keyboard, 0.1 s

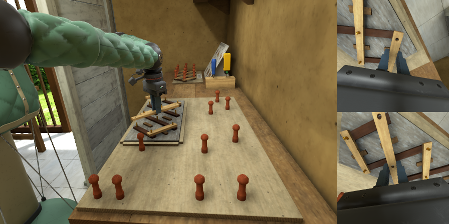R -70 299 777, 0 100 -1, -56 1 83, 19. L -89 296 993, 0 100 1, -57 0 82, 19. Camera 387, -3 37 93, 100 7 0

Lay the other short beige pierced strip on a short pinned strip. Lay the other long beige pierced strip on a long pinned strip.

R> x19 L> x19
